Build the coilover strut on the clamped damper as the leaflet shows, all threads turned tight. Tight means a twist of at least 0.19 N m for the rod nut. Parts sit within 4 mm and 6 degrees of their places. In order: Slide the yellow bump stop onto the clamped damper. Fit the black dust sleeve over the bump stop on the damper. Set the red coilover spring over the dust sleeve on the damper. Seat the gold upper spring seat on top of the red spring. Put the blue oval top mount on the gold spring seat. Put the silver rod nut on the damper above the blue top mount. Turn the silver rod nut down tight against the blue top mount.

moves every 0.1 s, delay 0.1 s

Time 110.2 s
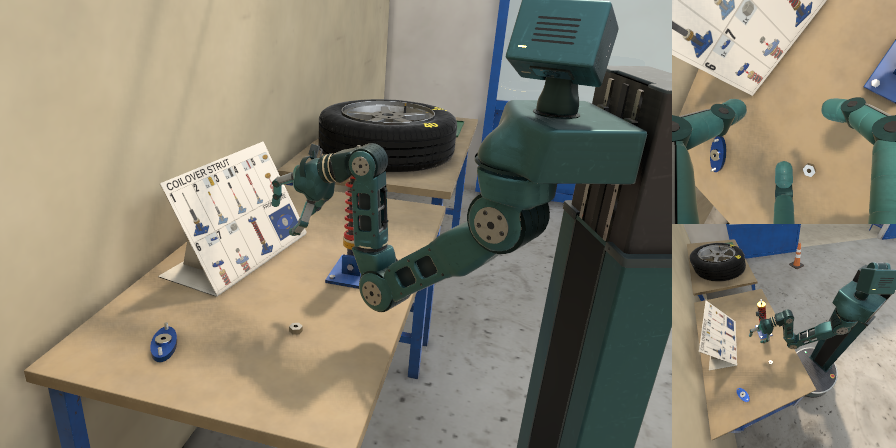C524 R482624553458584535582551476078t500453652i541523652m459524652e533649517

R481509484501494499500
R470514475502491498500
R463517469502489497500
R459518466501488496500
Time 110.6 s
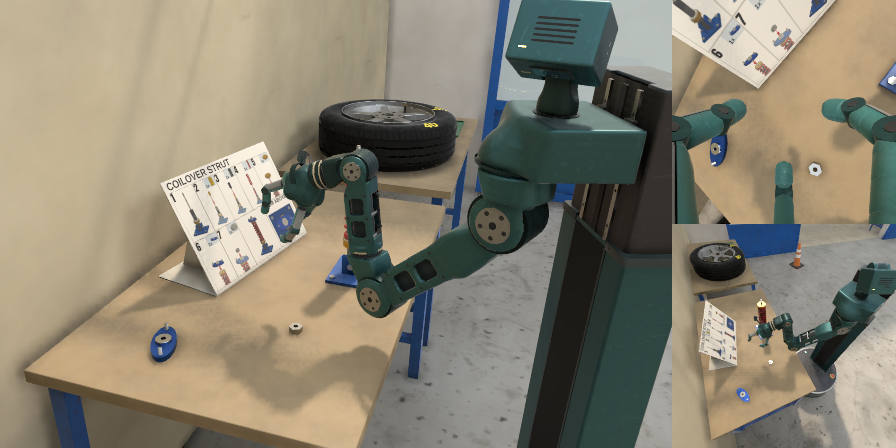C524 R473628546457585532586549484078t500453652i541523652m459524652e529651510

R459518467501488496500
R459518467500488495500
R459518467499488493500
R458519467497490491500
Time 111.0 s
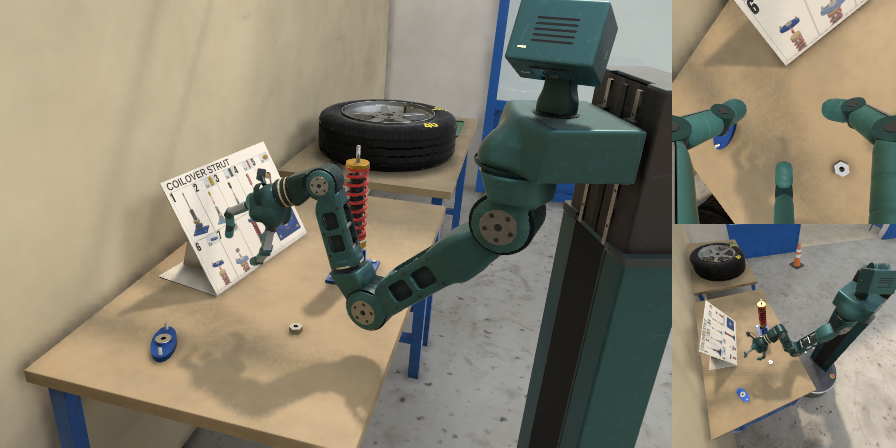C524 R456636532459588525591542499078t500453652i541523652m459524652e523650501

R458520468496491489500
R459522469495492487500
R459524470494494486500
R460527471493495485500
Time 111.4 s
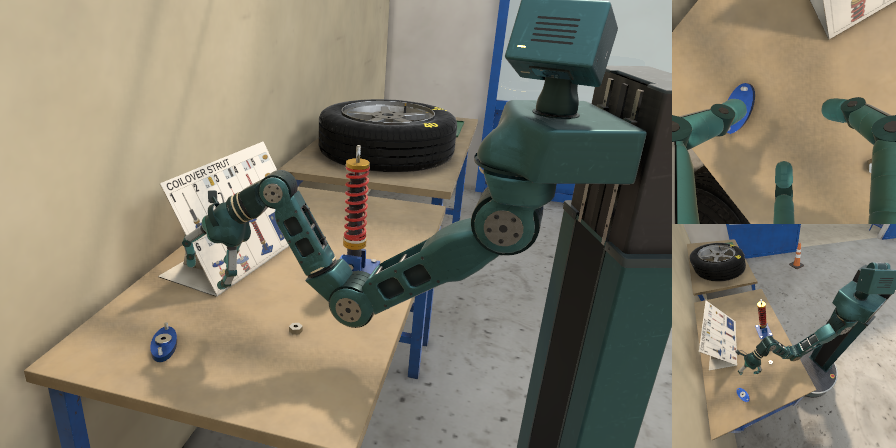C524 R438645519473595515596526509078t500453652i541523652m459524652e513641496

R461529473493496484500
R466529477494497486500
R471529480494497488500
R480528485495498492500
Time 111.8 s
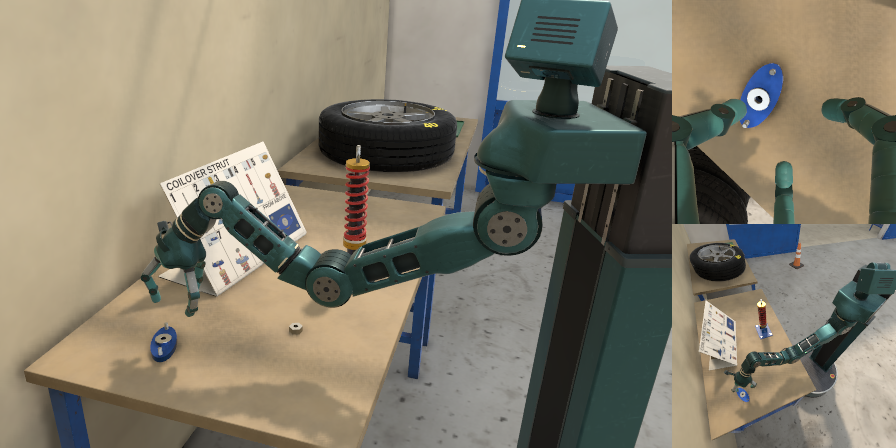C524 R424658509494600504599506513078t500453652i541523652m459524652e502626493

R488525492497499496500
R495517497499500499500
R498507499
hold
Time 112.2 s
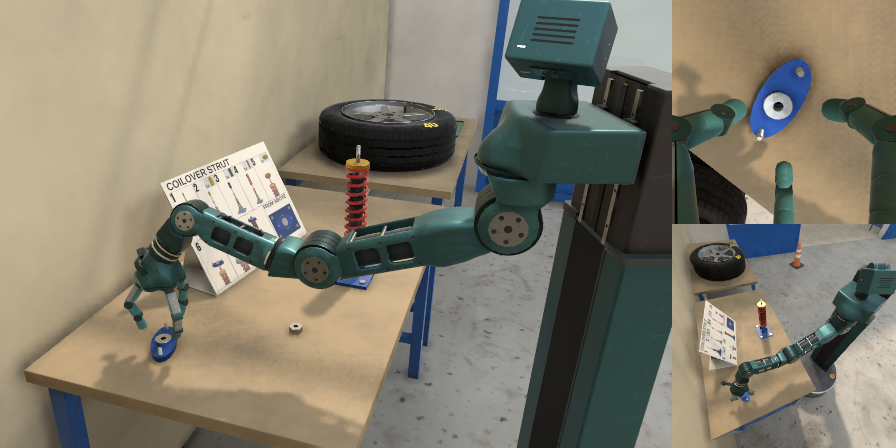C524 R419667505500600500599500514078t500453652i541523652m459524652e500621493

hold
hold
hold
R499512504
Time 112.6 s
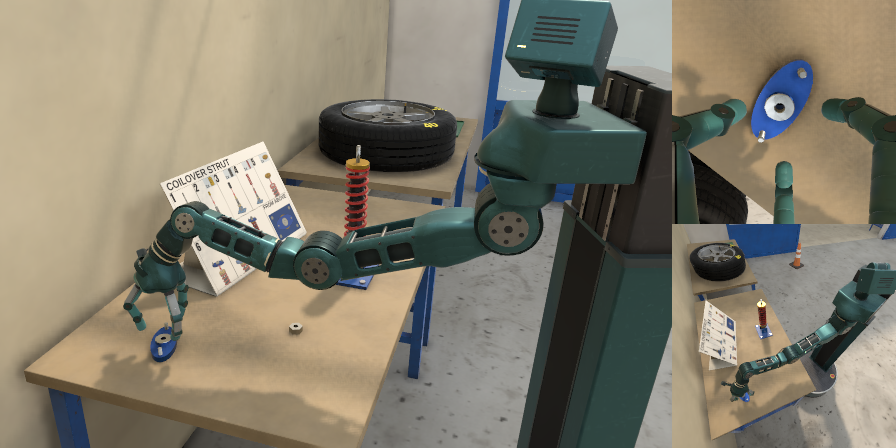C524 R419667505500600500599500514078t500453652i541523652m459524652e500621493

R499523506500501500500t500502500i498499500m502499500
R500528505t500503500i496498500m504498500
R500524501t500502500i498499500m502499500
R500516500t500503500i496498500m504498500
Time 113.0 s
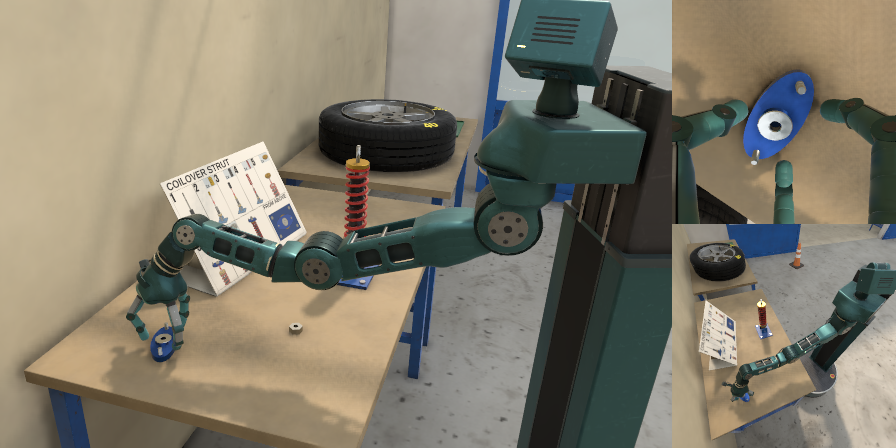C524 R419676507500600500599500513073t500455652i538522652m462522652e500622493

Rt500499500i501500500m500500501
Rt500499500m499500500
Rt500502500i498499500m502499500
Rt500505500i496498500m505497500
Rm504498500
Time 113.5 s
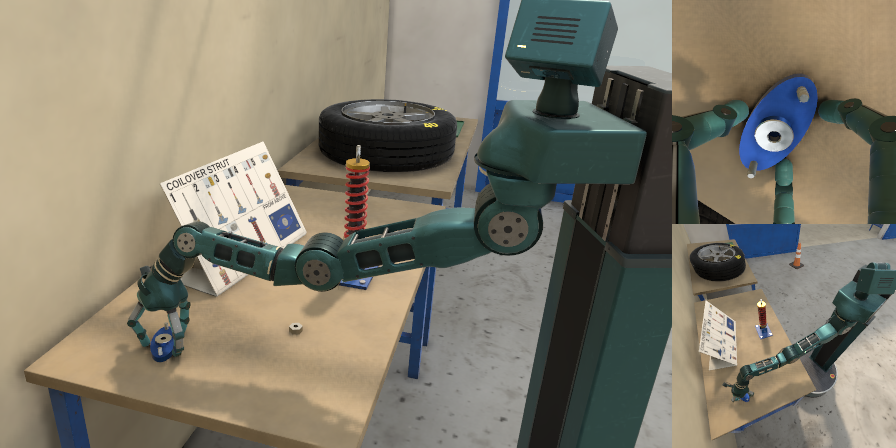C524 R419678507500600500599500513070t500456652i537522652m463522652e501623493

Rt500505500i496498500m504498500
Rt500499500i496498500m499500500
Ri496498500
Rt500503499i498499499m503498499
Rt500508499i493496498m509495498
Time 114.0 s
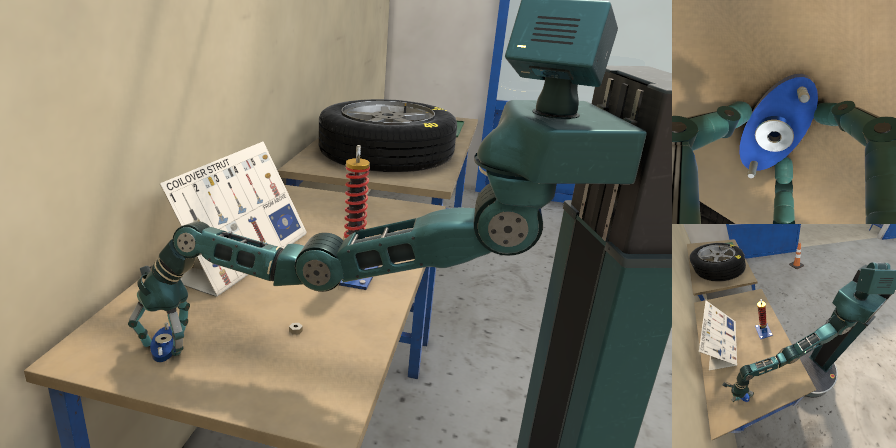C524 R419678507500600500599500513064t500458652i533519653m465520652e501623493

Rt500513497i488493496m514492496
Rt500513497i486492496m514492496
hold
Ri488493496
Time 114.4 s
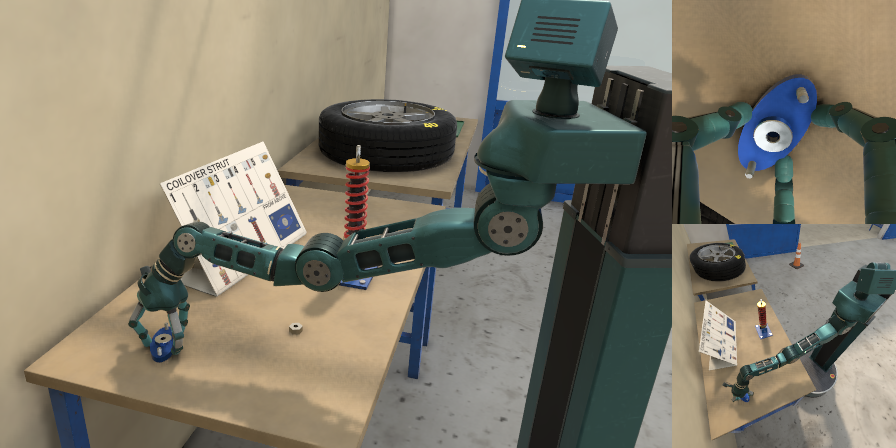C524 R419678507500600500599500513059t500459652i531518652m468518652e501623493

hold
Rm511494497
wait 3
Ri489492497
R499499499i490492497
Ri490492496
Ri490492496
Ri490492496m510493497
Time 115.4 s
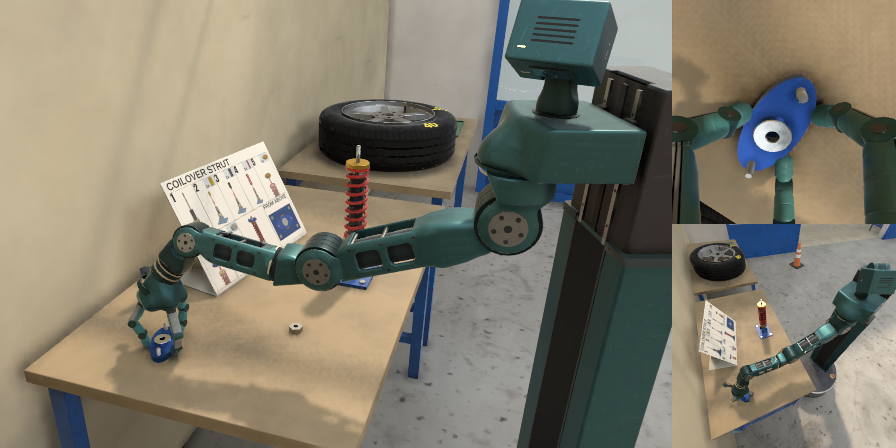C524 R419678507500600500599500513059t500459652i531518652m468518652e500622493

Ri490492497m510493497
R501493500i490492497m510493497
R501482501i490491497m510493497
R504472504500500502500i490491496m510493497
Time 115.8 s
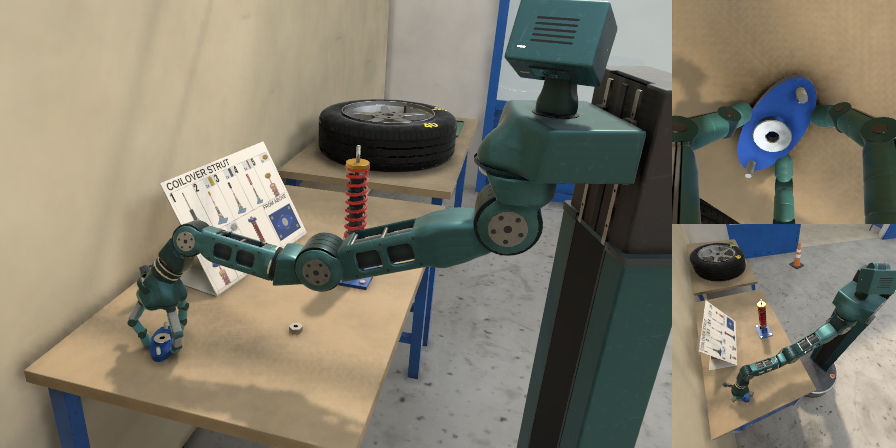C524 R419675507500600500599500513059t500459652i530518652m468518652e500623493

R510467510501500506500i491491496m510493497
R517467515502500509500i491491496m510493497
R524469522504501512500i491491497m509493497
R530473526505501514500i491491497m509493497
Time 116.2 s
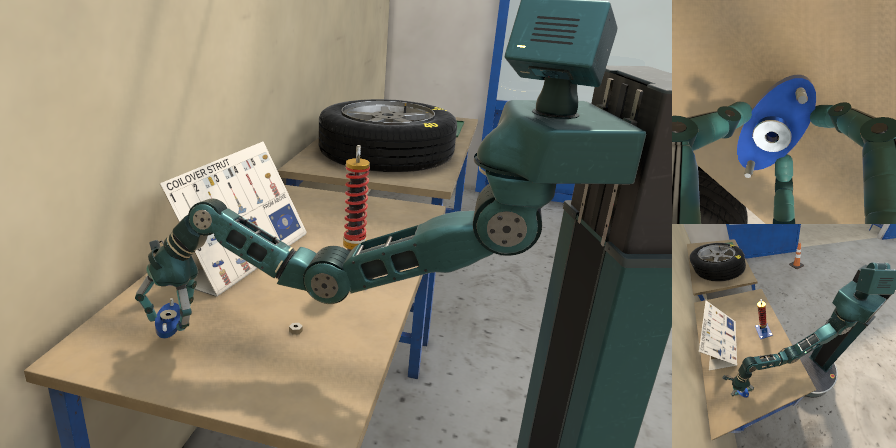C524 R425662512488599504598512513059t500459652i530517652m469518652e507634495

R535478531506501515500i492491497m509493497
R536481533507501515500i491490497m509493498
R538484535508502515500i492490497m509493498
R538487535508503514500i492490497m509493498
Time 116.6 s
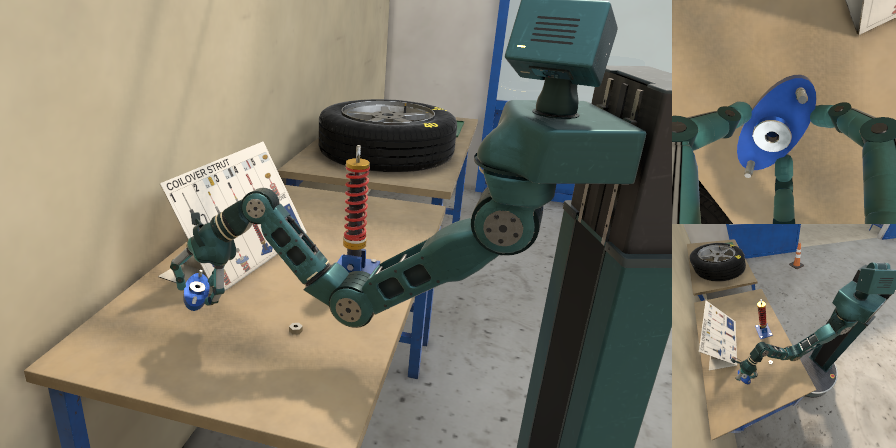C524 R439654525467593514594532513059t500459652i530518652m469518652e521649499

R536489535507503513500i492490497m509493497
R533490534507502511500i492490497m509493497
R527492528506502509500i492490497m509493497
R519494520504502506500i492490497m508493497
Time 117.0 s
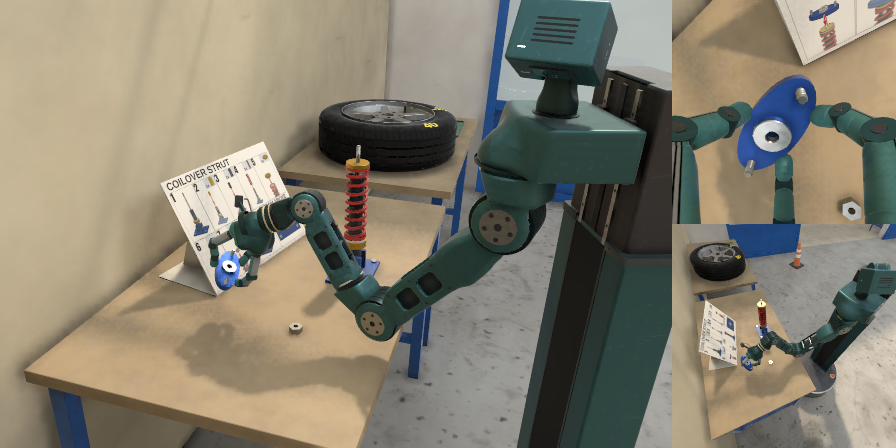C524 R453649539453584525588545514059t500459652i530518652m469518652e533657502

R510497510i492489497m508493497
Ri492489497m508493497
Ri492489497m508493497
Ri492489496m508493497
Ri492489496m508493497
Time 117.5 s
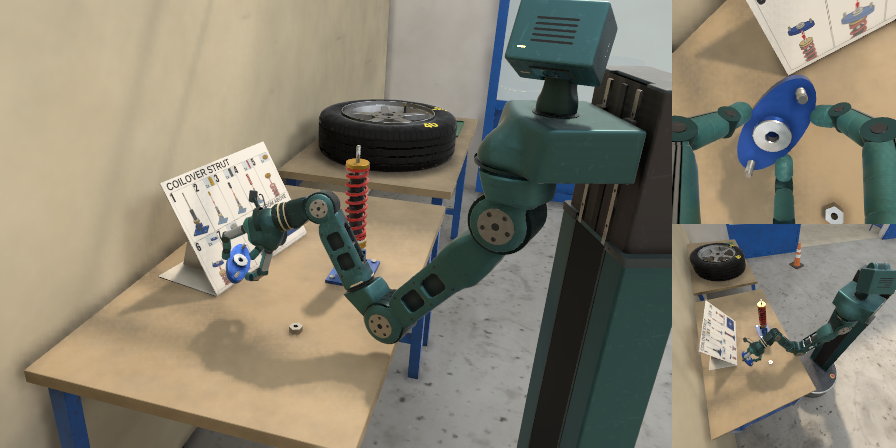C524 R455649541451583527587547514059t500459652i530518652m469518652e535658503

R500497500i492489497m508493498
R500494500i493489497m507493498e500495500
R500490500i493489497m507493498e501491500
R501486500i493489497m507493498e502487499
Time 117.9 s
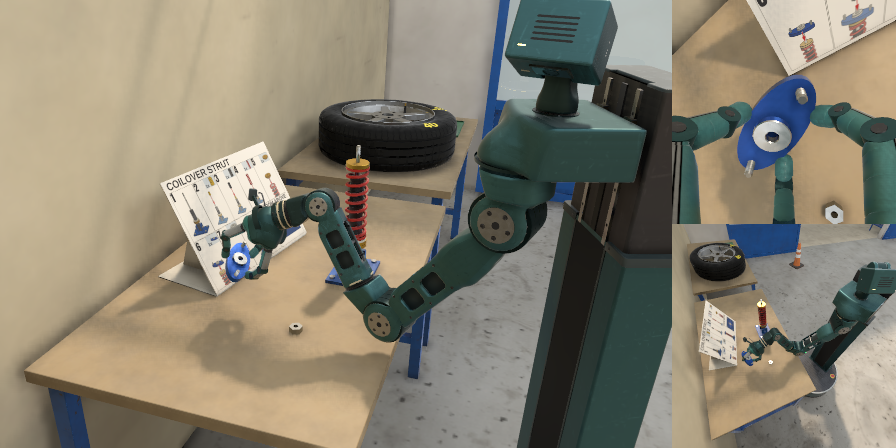C524 R455646541451583527587547514059t500459652i530518652m468518652e535656503

R501483500i493489497m507493498e501484500
R500479500i493489497m507492498e500480500
R500475500i493489497m507492498e499477501
R500472500i493489497m507492498e498475501
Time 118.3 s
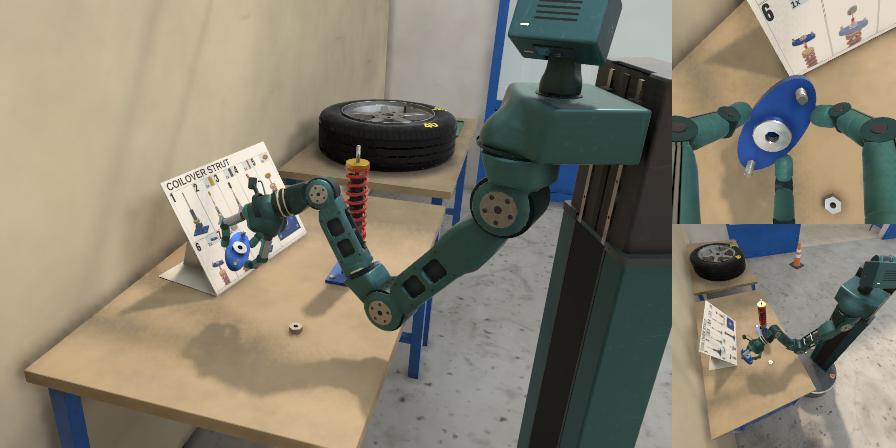C524 R455638541451583527587547514059t500459652i530518652m468518652e535648503

R501471500i493489496m507492497e498475501
R500473500i493489497m507492497e499476501
R500476500i493489497m507492497e500478500
R500478499i493489497m506492498e500479500
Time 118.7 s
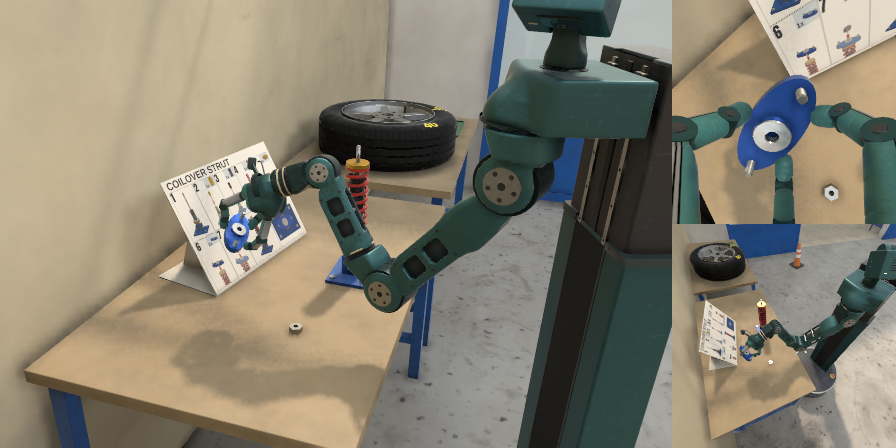C524 R455626541451583527587547514059t500459652i530518652m469518652e534638504

R500479499i493489497m506492498e501480499
R500478500i493489497m506492498e501479500
R501477500i493489497m506492498e500478500
R501477500i493489497m506492498e501479500
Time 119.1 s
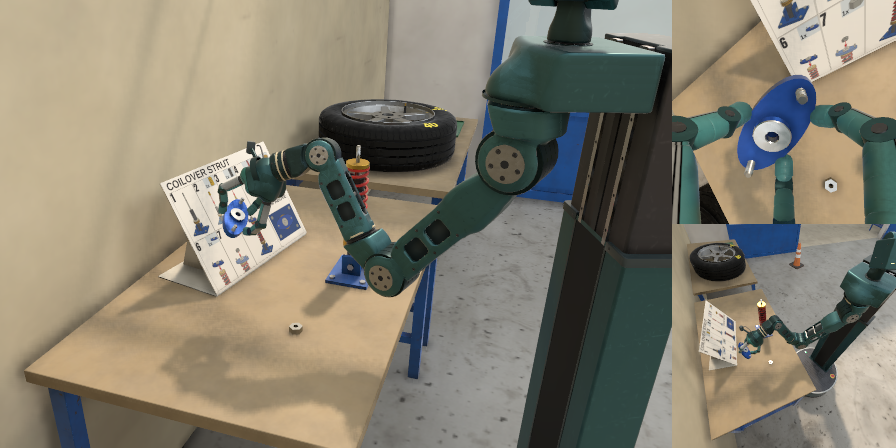C524 R455619541451583527587547514059t500459652i530518652m468518652e534629504

R500477500i493489497m506492498e500478500
R500478500i493489497m506492498e501478500
R500476500i493489497m506492498e500478500
R501477500i493489497m506492498e501479500
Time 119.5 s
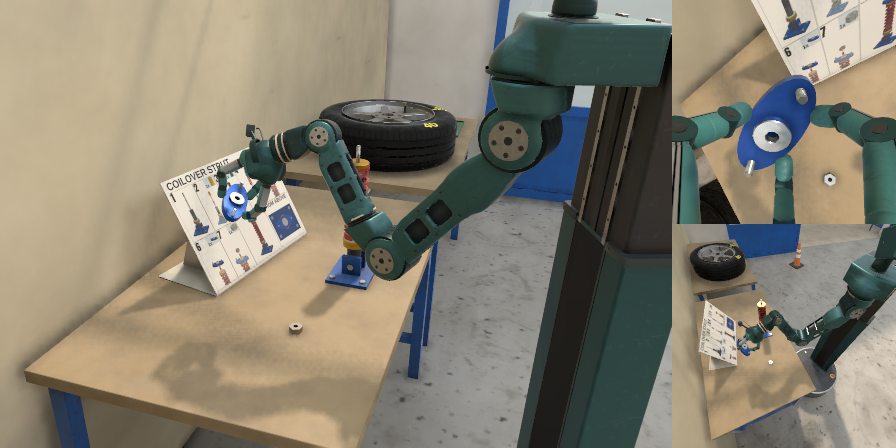C524 R455610541451583527587547514059t500459652i530518652m468518652e534620504

R501478500i493489497m506492498e501479500
R500477499i493489497m506491498e501478500
R500477499i493489497m506491498e501478499
R500477500i493489497m506491498e501478500
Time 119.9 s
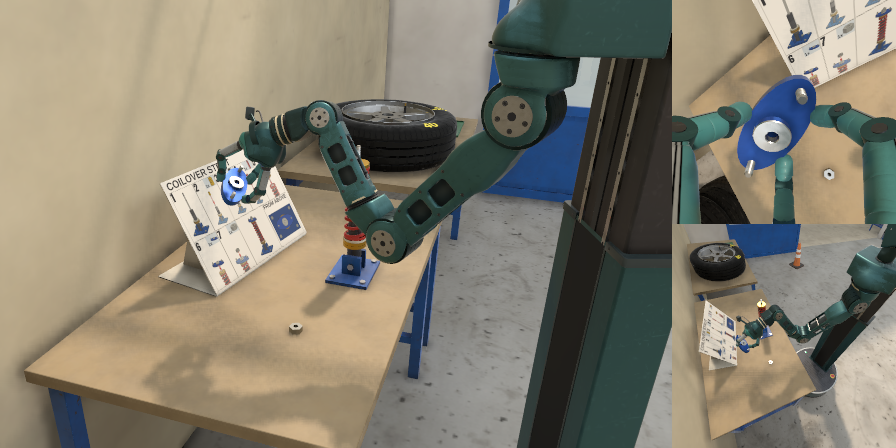C524 R455599541451583527587547514059t500459652i530518652m468518652e534610503

R501477500i493489497m506491498e500478500
R500477500i493489497m506491498e500478500
R500477500i493489497m505491498e501478500
R500476500i493489497m505491497e500478500
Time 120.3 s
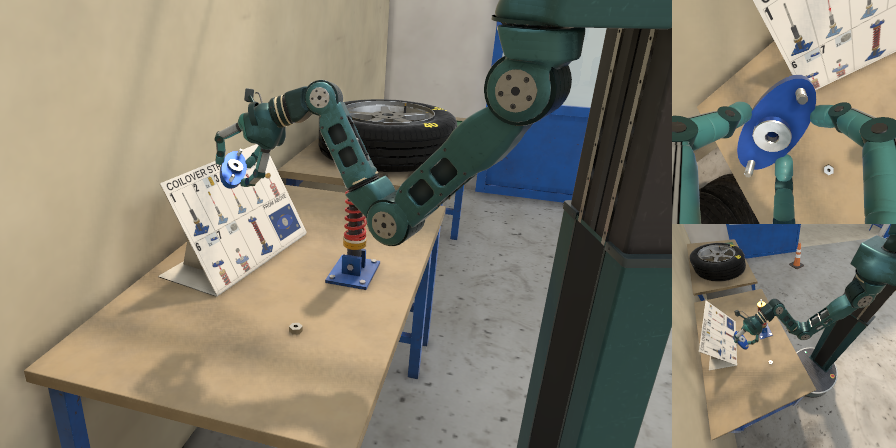C524 R455591541451583527587547514059t500459652i530518652m468518652e534601503

R501476500i493489497m505491497e500478500
R501477500i493489497m505491498e501479500
R500478500i493489497m505491498e501479499
R500477499i493489497m505491498e500478500
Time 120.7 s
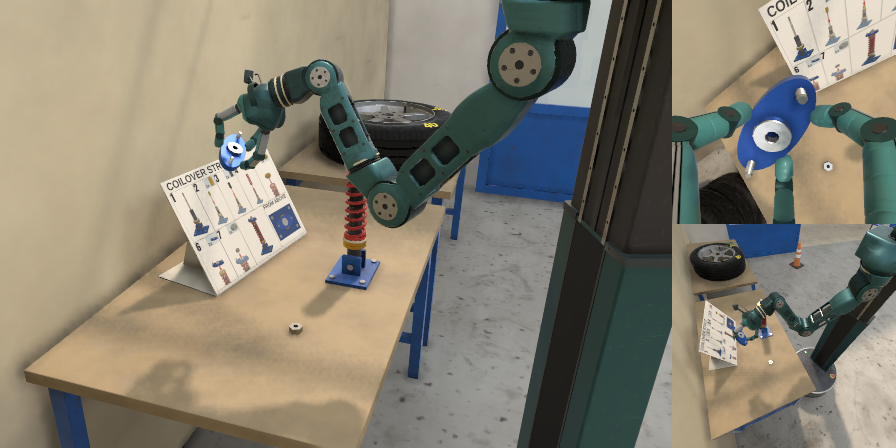C524 R455582541451583527587547514059t500459652i530518652m468518652e534592504

R500477499i493490497m505491498e500478500
R500477500i493490497m505491498e500479500
R500478500i493490497m505491498e501479500
R501480500i493490497m505491498e502480499
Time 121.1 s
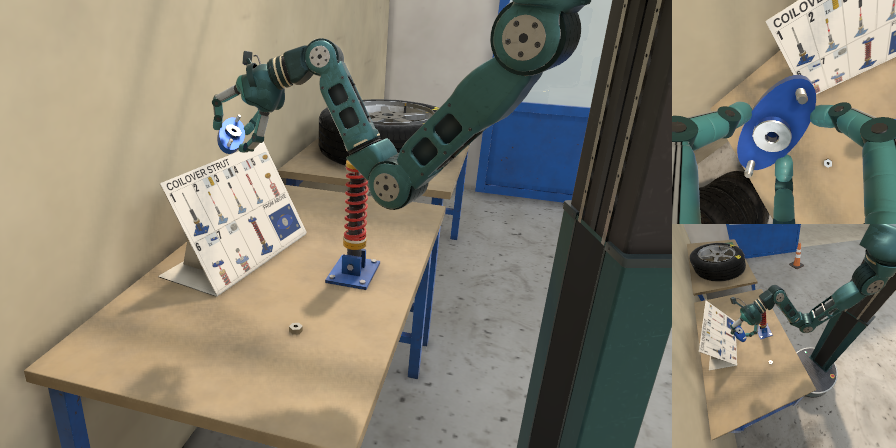C524 R455572541451583527587547514059t500459652i530518652m468518652e534583504

R501482500i493490497m505490498e503481498
R501485500i493490497m505490498e503484498
R500490500i493490497m505490498e502489499
R500494499i493490497m505490498e501495499
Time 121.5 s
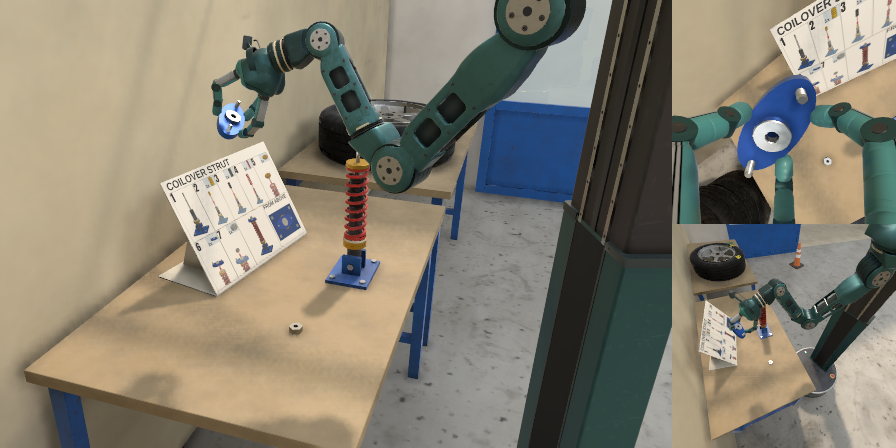C524 R455567541451583527587547514059t500459652i530518652m468518652e535576503

Ri493490497m505490498
Ri493490497m504490498
Ri493490497m504490498
Ri493490497m504490498
Ri493490497m504490498
R506500503500501500500i493490497m504490498
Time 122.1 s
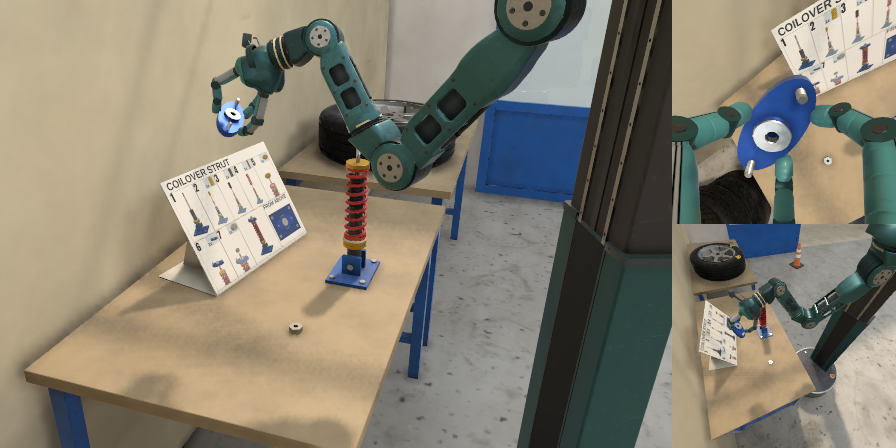C524 R455566541451583527587547514059t500459652i530518652m468518652e535576503

R516504509499503500500i493490497m504490498
R529508515498505499500i493490497m504490498
R539510521497507498500i493490497m504490498
R546511524496508497500i493490497m504490498
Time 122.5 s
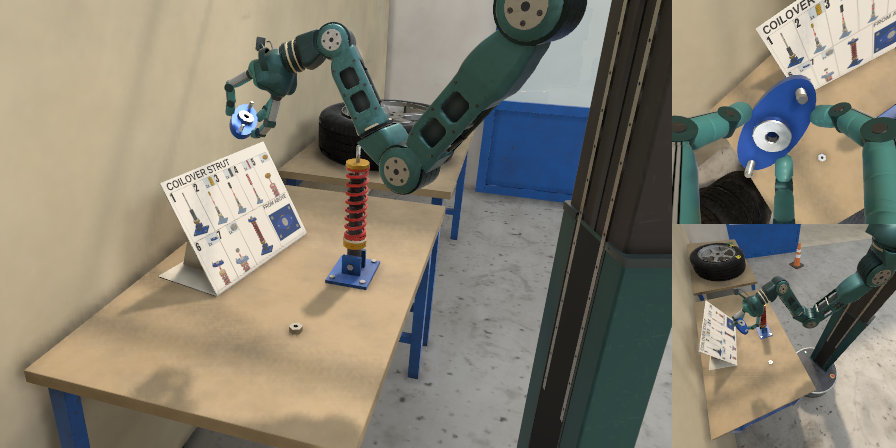C524 R466570546454584528589546507059t500459652i530518652m468518652e541579504

R549513526495509496500i493490497m504490498
R549513526495509495500i493490497m504490498
R548513526495509494500i493490497m504490498
R547513527493508493500i493490497m504490498
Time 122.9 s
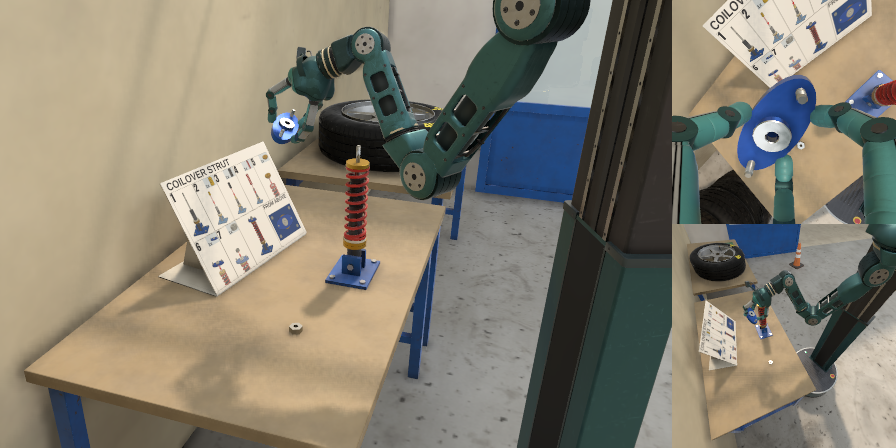C524 R486575556463589527591540493059t500459652i530518652m468518652e551582506

R547513528491508490500i493490497m504490498
R547512528490507488500i493490497m504490498
R547512529489506486500i493490497m504490498
R545513530489505486500i493490497m504490498
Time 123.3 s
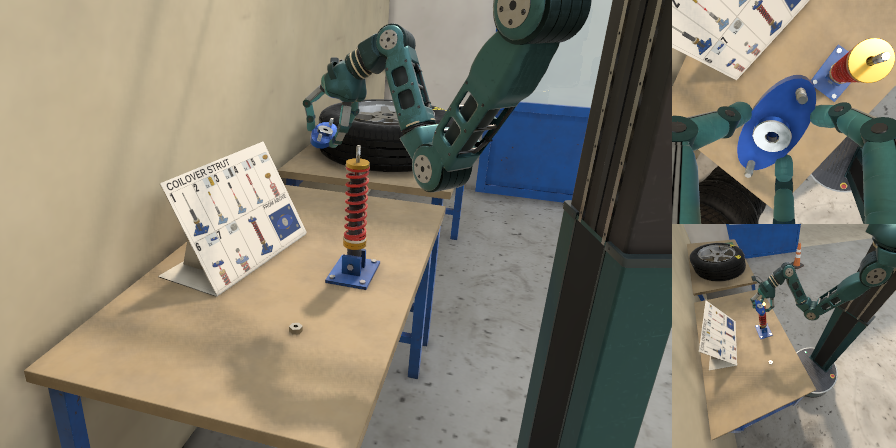C524 R507581567479596516595524479059t500459652i530518652m468518652e556579515

R543513530489505486500i493490497m504490498
R538511526490504487500i493490497m504490498
R529508520492502489500i493490497m504490498
R519505513495501493500i493490497m504490498
